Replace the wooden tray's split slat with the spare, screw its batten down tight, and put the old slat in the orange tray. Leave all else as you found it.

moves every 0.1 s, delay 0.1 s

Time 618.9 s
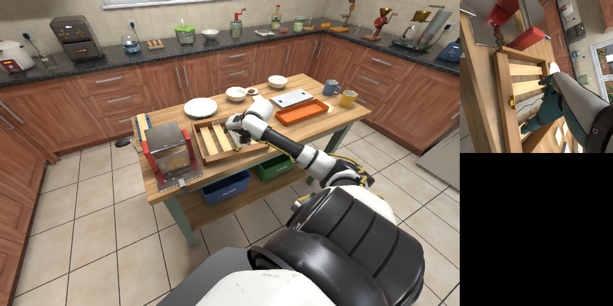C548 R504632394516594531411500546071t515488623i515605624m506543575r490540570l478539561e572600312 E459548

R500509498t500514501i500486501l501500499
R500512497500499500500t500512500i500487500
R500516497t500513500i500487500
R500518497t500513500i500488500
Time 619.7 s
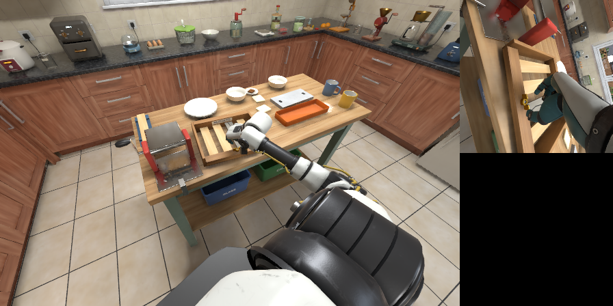C548 R504644393515594530411500545025t515518624i516573625m506544574r490540566l479539560e569607307 E459548

R499511499t500508500i499495500
R499508499t500505499i500493499m500500499
R499504499t500502500i500497500m500500499
Rt500508498i501492498r500500499l500500499
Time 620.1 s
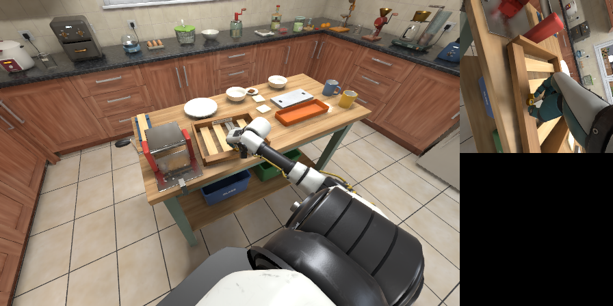C548 R504650393515594530411500545011t515528624i515564625m506543574r490540566l479539560e567611305 E459548

Rt500501500i500502500m500500501r501500500l500501500
Rr501500500l500500501
R500499499i499504501r500500501l500500501
R500499499500499500500r499500500
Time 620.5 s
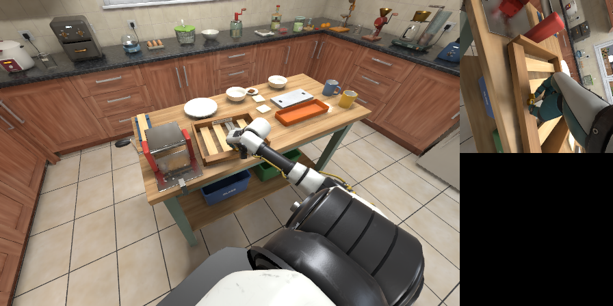C548 R504650393515594531411500545009t515530624i516564625m506543574r491540566l479539560e566611305 E459548

R500499500500493500500
R501499500500485500500
R502499499500481500500
R502499499500480500500
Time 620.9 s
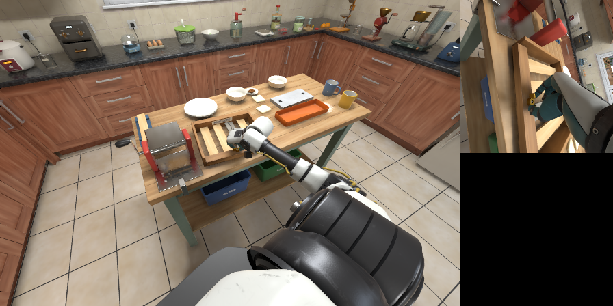C548 R504651393511594532405500532010t515529624i515565625m506544575r490540566l478539560e569608307 E459548

R501498499500480500500
R500498499500480501500
R500498499499479500500
R500498499499479500500
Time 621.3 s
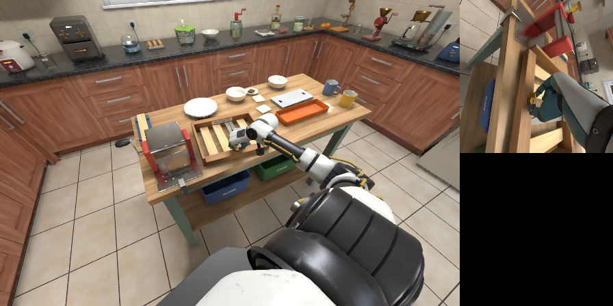C548 R505651393501594534400500504011t516529624i515565625m506544575r490540566l478539560e572602310 E459548

R500498499500480500500t499500500
R501498499500480500500
R501498499500480500500i500499500
R500498499500481500500t498494501i500504500
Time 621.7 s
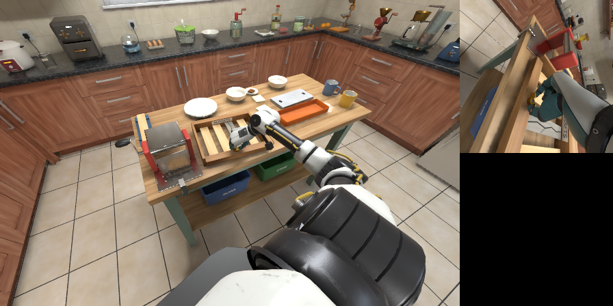C548 R505651393492594533403500475011t516529624i515565625m506544575r490540566l478539560e569600315 E459548

R500498498499492500500t498487501i500512500
R500498497497505500500t498486500i500513500
R501498496495516500500t499490499i500508499
R501498496493523500500t501498500i500501500
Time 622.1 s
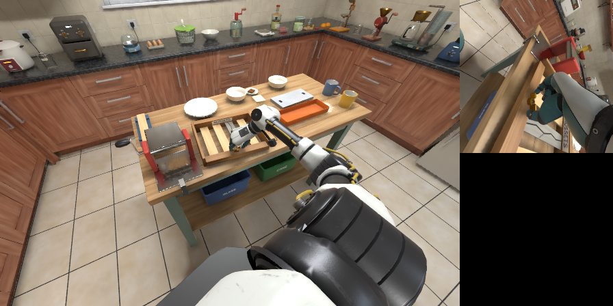C548 R505651392489595531405499468026t514518625i515575626m506544575r490540566l478539560e566600317 E459548

R501497496492527500500t501502500i500498500
R501497495492528500500t501503500
R501498495493527499500
R501498496494525499500
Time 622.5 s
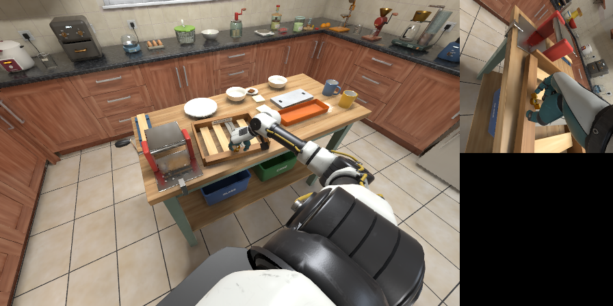C548 R506650390499598521400498508028t515517624i515576625m506543575r490540566l478539560e571599314 E459548

R500498496495521500500
R500498497496516500500
R500498498497509500500
hold
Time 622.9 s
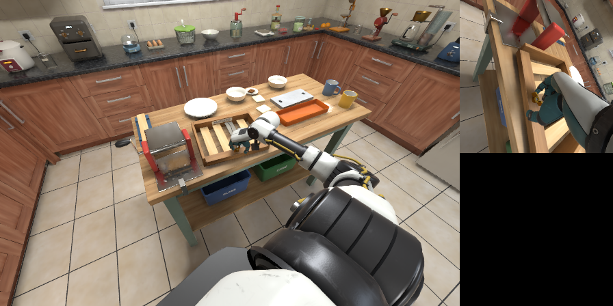C548 R507650389505599513406500535027t515517624i515576625m506543575r490540566l478539560e574600311 E459548

hold
R504499492
R510499486500501500500
R516499487
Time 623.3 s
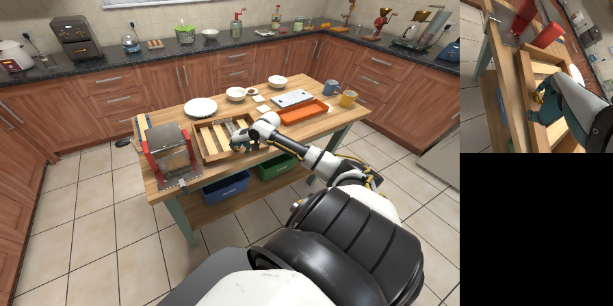C548 R508650387505599513407500536028t515517624i514578625m506543575r490540566l478539560e575598310 E459548

R520498493i501496500
R519498503i501495500
R516498513i500494500
R508499520i500494499
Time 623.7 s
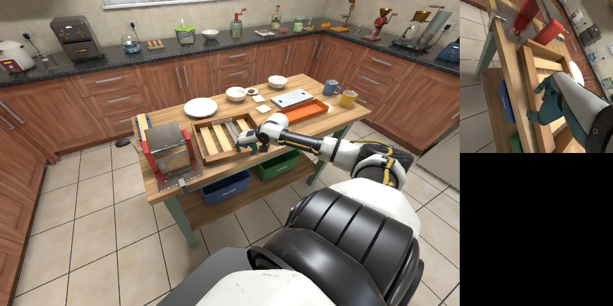C548 R515650387504599512407500536028t515517624i516578626m506543575r490540566l478539560e584584312 E459548

R500499521
R489499517
R482498512
R478498503i499503501
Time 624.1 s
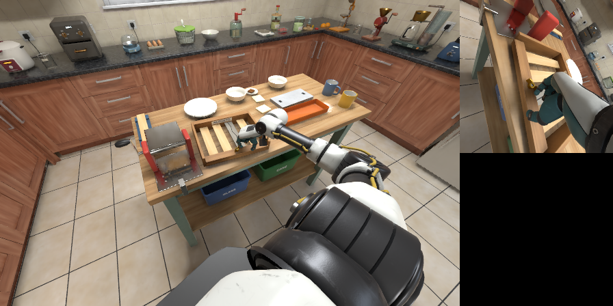C548 R515650394504599512407500536025t515518624i516571625m506543575r490540566l478539560e577593313 E459548

R478499495i499505501
R482499486i499507501
R489499480i499507501
R499499477i499506501
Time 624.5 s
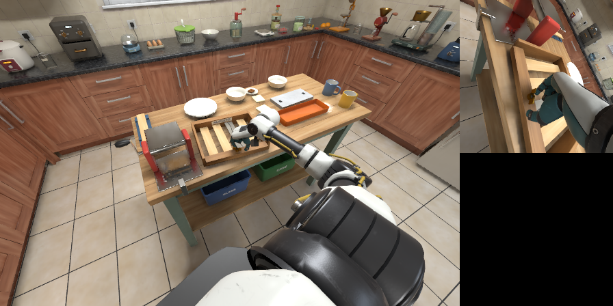C548 R508650393505599512407500537025t515518624i515572625m506543575r490540566l478539560e571601312 E459548

R508498478i500503500
R515498484
R519498492i502497499
R519499503i502494500
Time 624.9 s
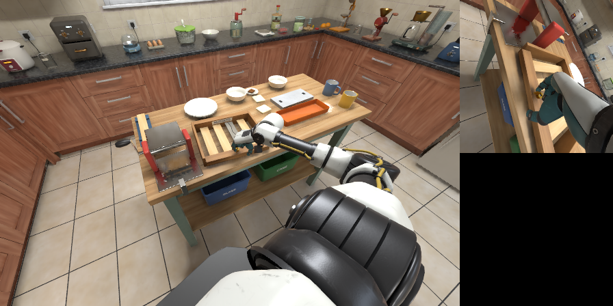C548 R511650385505599513407500537030t515518624i514583626m506543575r490540566l478539560e581591311 E459548

R517499511i501492500
R510498518i500491500
R503498522i500493499
R492498519i499496499
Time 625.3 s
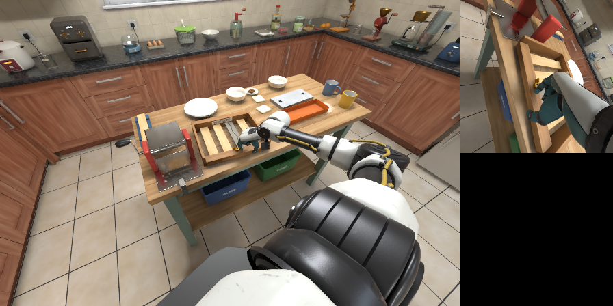C548 R517650391505599512407500536026t515517624i516574626m506543575r490540566l478539560e583585313 E459548

R484499514i499500500
R478498505i499502500
R477498497i499505501
R481499487i499507501
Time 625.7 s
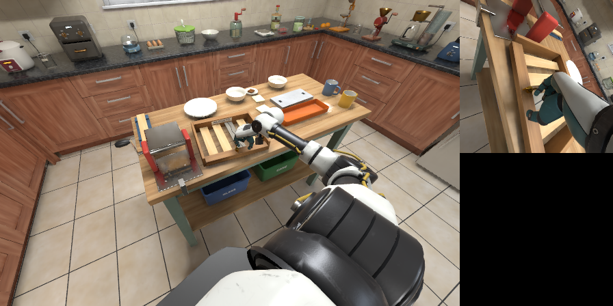C548 R511650395505599512407500536023t515518624i516569624m506543574r490540566l478539560e573598313 E459548

R487499481i499508501
R497499477i499507500
R506498478i500503500
R514498483i501500500
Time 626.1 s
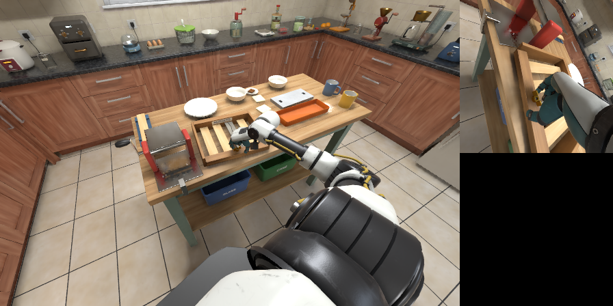C548 R508650388505599513407500537029t515518624i514579625m506543575r490540566l478539560e574599311 E459548

R519498490500500500500i502497500
R520499501i502495500
R518499510i501493500
R511498517i500492500
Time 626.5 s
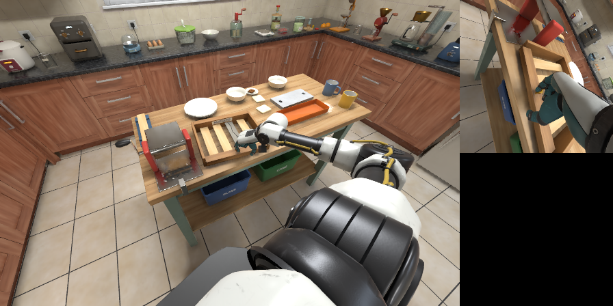C548 R514650386505599513407500537030t515517624i516581626m506543575r490540566l478539560e584584312 E459548

R504498521i500492500
R494499520
R486499516i499499499
R479498507
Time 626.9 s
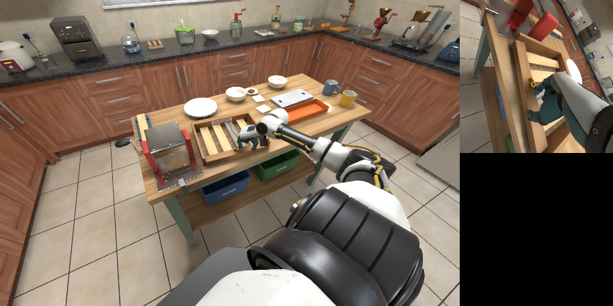C548 R516649393505599513407500537025t515517624i516571625m506543575r490540566l478539560e579591313 E459548

R477498499i498504500
R479498489i498507501
R485499482i499509501
R495499478i500508501
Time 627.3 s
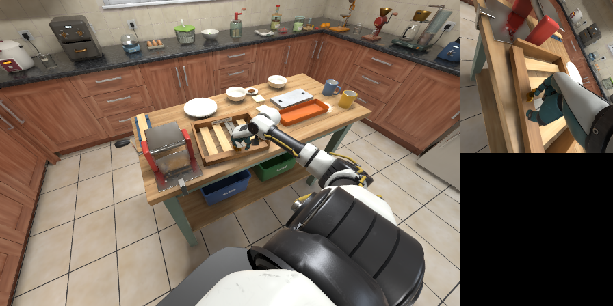C548 R508649393505599513407500537025t515518624i514572625m506543575r490540566l478539560e571600312 E459548

R504498478i500505500
R513498482i501501500
R518499488i501498500
R520498498i502495500
